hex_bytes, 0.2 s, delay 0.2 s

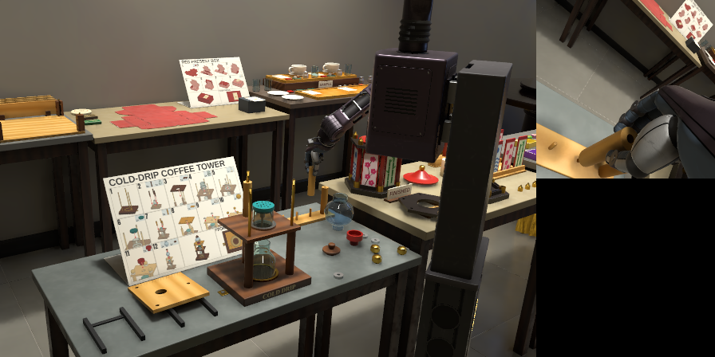R 169 586 1774, 0 100 1, -41 -1 91, 17, tips 13 23 104, 20 53 105, 5 53 105, -8 33 52, -18 32 46. Base. Camera 777, 1 33 94, 100 -3 0

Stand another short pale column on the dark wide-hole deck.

9686E56BE7FE804549F7C800800800800800800800800800800800800800800800800800800
